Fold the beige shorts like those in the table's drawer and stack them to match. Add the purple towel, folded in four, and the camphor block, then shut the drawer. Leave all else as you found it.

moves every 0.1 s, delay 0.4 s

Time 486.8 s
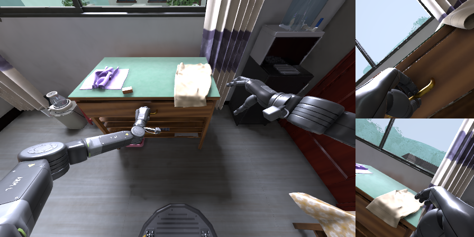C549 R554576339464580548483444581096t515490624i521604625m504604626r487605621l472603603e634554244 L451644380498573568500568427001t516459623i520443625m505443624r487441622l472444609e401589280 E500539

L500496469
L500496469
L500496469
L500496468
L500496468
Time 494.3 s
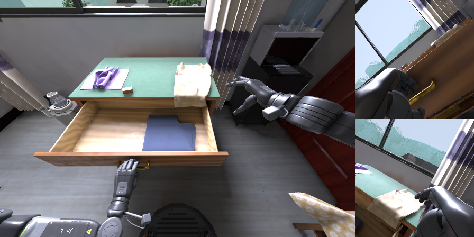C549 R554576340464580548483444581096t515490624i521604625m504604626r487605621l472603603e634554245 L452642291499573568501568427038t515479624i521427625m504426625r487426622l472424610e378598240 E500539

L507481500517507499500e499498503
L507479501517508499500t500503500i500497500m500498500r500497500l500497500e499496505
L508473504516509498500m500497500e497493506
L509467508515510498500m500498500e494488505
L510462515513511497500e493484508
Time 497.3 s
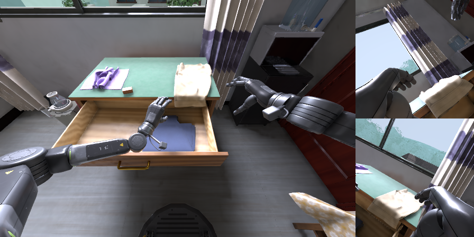C549 R554576340464580548483444581096t515490624i521604625m504604626r487605621l472603603e634554245 L486608355538549578481587454076t515499624i521408626m504408625r487407622l473406607e392587275 E500539

L512513516500498501500i500492500
L514515520t500504500e523508514
L515516523501498501500e525508514
L514515524501498501500e526507513
L513514524500498501500
L513512524500498500500
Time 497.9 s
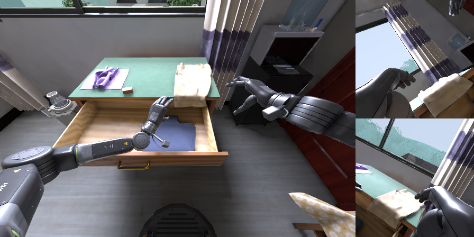C549 R554576340464580548483444581096t515490624i521604625m504604626r487605621l472603603e634554245 L488611359537550579481587454092t515507624i521400626m504400625r487400622l472400605e396589277 E500539

L512511525500498500500
L512511525
L510509523
L508506520e522499510
L506503515
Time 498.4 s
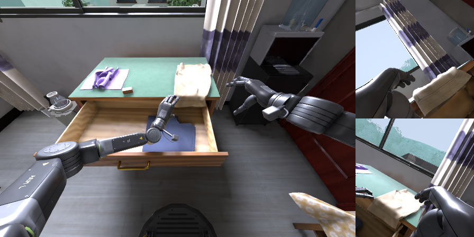C549 R554576340464580548483444581096t515490624i521604625m504604626r487605621l472603603e634554244 L495619371534550580481587454094t515508624i521399626m504399625r487399622l472399604e409593284 E500539

L504501511
L502500506
hold
L499499499
hold
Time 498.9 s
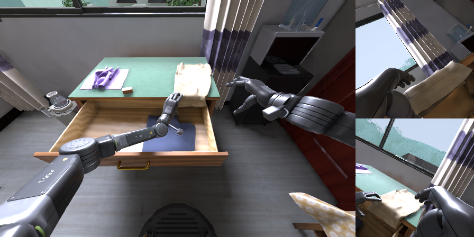C549 R554576339464580548483444581096t515490624i521604625m504604626r487605621l472603603e634554244 L500624382533550580481587454094t515508624i521399626m504399625r487399622l472399604e421594288 E500539

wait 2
Lt500503499i500497499m500497500r500496500l500498499
L500500501501499500500
L500501504503499499500
L500502505503500499500
L500502505503500499500
L500501504503500499500
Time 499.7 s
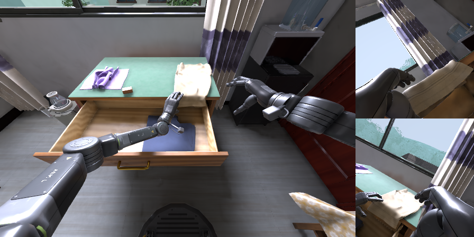C549 R554576340464580548483444581096t515490624i521604625m504604626r487605621l472603603e634554244 L501624384533550580481587454096t515509624i521397625m504397625r487396622l472398604e423594288 E500539

L501501504503500499500
L500500505503500499500
L501500505503500499500
L500500505503500499500
L500500505503500499500
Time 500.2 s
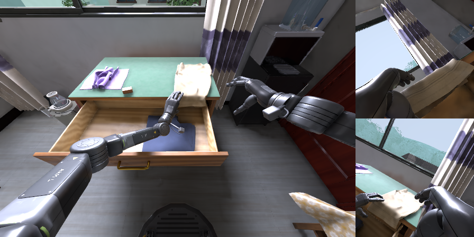C549 R554576339464580548483444581096t515490624i521604625m504604626r487605621l472603603e634554244 L501626387533545583483589458096t515510623i521396625m504396625r487395622l472397603e427595289 E500539

L500499505502500499500
L500499505
L501499505501500499500
L501499505
L500499505501500499500
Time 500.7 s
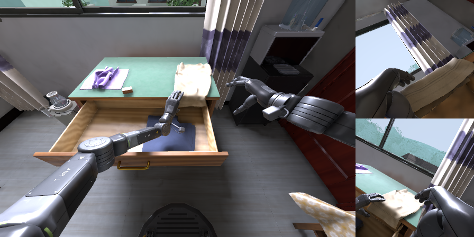C549 R553576339464580548483444581096t515490624i521604625m504604626r487605621l472603603e634554244 L502626390534540585484591463096t515510623i521396625m504396625r487395622l472397603e432596290 E500539

L501499505
L501500505501500500500
L501499505501499500500
L501499505502500500500
L500498505
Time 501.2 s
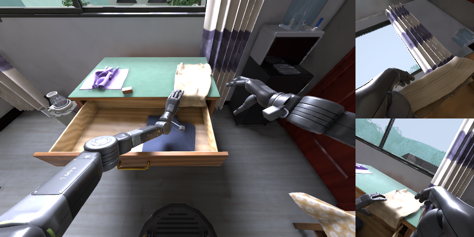C549 R553576339464580548483444581096t515490624i521604625m504604626r487605621l472603603e634554244 L502626393535539585485592464096t515510623i521396625m504396625r487395622l472397603e436595290 E500539

L500499505501500499500
L500498504
L501499502
hold
hold
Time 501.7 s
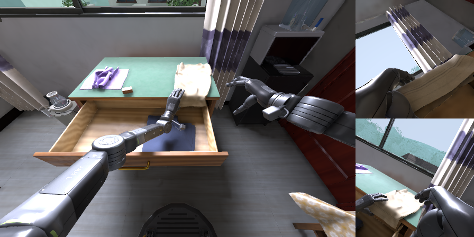C549 R553576339464580548483444581096t515490624i521604625m504604626r487605621l472603603e634554244 L503626396535537586485593466096t515510623i521396625m504396625r487395622l472397603e442595291 E500539

hold
L499498499
hold
L498497498
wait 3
L498499496t500495501i500505501m500503500r500503500l500502501
